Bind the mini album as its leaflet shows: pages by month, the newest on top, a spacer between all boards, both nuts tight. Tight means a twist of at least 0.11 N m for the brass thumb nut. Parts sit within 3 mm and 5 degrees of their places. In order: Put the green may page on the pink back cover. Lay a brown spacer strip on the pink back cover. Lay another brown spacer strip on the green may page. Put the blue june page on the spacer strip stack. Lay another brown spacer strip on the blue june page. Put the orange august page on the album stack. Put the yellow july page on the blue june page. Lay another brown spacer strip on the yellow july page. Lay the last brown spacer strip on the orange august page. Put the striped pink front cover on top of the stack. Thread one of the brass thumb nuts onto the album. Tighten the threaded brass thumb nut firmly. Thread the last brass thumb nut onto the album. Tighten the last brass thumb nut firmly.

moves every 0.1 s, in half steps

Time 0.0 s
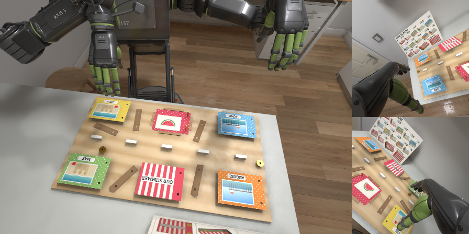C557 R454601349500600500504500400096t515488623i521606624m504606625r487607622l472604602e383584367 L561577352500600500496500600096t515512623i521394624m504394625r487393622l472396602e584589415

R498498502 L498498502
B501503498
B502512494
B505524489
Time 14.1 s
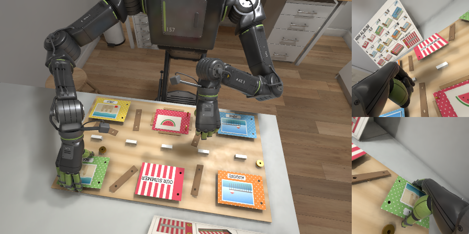C557 R424652293500600502482502402096t507496624i521614620m504612625r487615619l472613596e399601387 L519637321499600500496500600000t521456580i518452625m506456575r490460566l478462560e586624362

L499498506502444498500e496406446
L503498506502440500500e506362439
L507498505502436500500e491362451
L505498506502436502500e470380465
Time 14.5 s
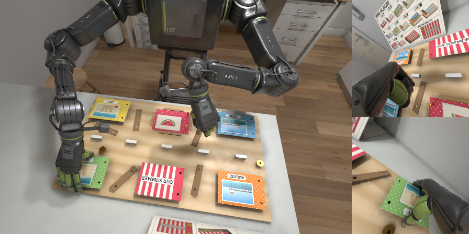C557 R424652293500600502482502402096t507496624i521614620m504612625r487615619l472613596e399601387 L519637322500600500453500588000t521456580i518452625m506456575r490460566l478462560e584600351

L505498506500436502500e459402476
L505498506500436500500e456426484
L503500506502436500500e455444489
Re500500498 L503502506502438500500e455456493
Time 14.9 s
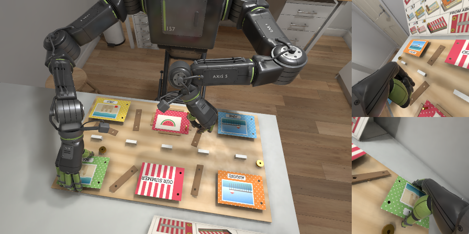C557 R424652293500600502482502402096t507496624i521614620m504612625r487615619l472613596e399600387 L520637323500600500417500556000t521456580i518452625m506456575r490460566l478462560e575582347

L503502506500456500500
L500496504500482500500e488490499
hold
L502498500
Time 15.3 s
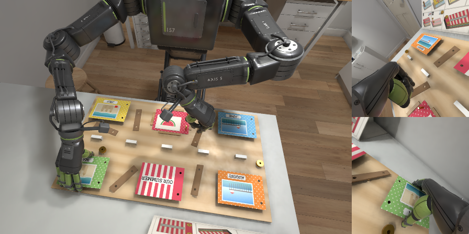C557 R424652293500600502482502402096t507496624i521614620m504612625r487615619l472613596e399600387 L520637323500600500408500538000t521456580i518452625m506456575r490460566l478462560e571579347

hold
Lt500500504i499495501
Lt499503520i498479504
Lt496522540i497462504
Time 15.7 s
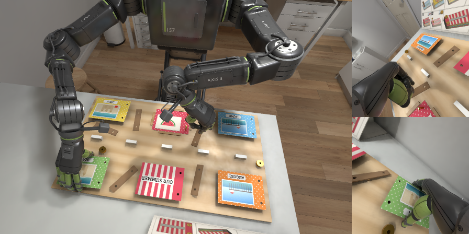C557 R424652293500600502482502402096t507496624i521614620m504612625r487615619l472613596e399600387 L520637323500600500408500538000t521457593i516442627m506456575r490460566l478462560e571579347

Lt495545539i498452500l501499500
Lt496549522
Lt497535504i500476495
Lt499517498
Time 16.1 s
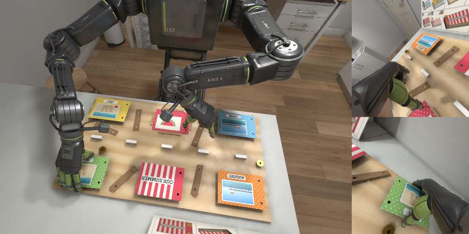C557 R424652293500600502482502402096t507496624i521614620m504612625r487615619l472613596e399600387 L520637323500600500408500538065t515507624i515399625m506456575r490460566l478461560e571579347

hold
Lt500503499
hold
L502500502t500492501i500505501
L502504502t500485500i500512501
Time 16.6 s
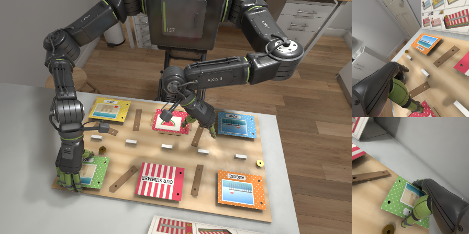C557 R424652293500600502482502402096t507496624i521614620m504612625r487615619l472613596e399600387 L520637323500600500408500538068t515510623i515397625m506456575r490460566l478461560e571579347

L500510502t500483497i500512501e498494500
L500518502t499486491i500508499e496492500
L500522502t500487484i500509489e492500499
L500524502t501490486i501511484e490496499
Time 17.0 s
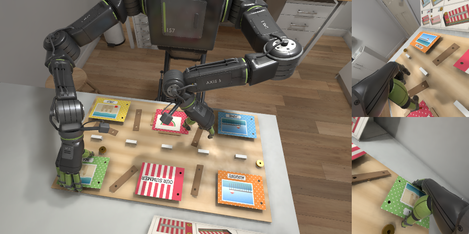C557 R424652293500600502482502402096t507496624i521614620m504612625r487615619l472613596e399600387 L520642323501600500408500538039t515489615i515413624m506456575r490460566l478461560e570578347

L498526500500500502500t501489491i501510484e488490499
L500530502t500497497i501510491e490486501
L500526502t500496499i500504497e490484501
L500526502i501505500e488500499
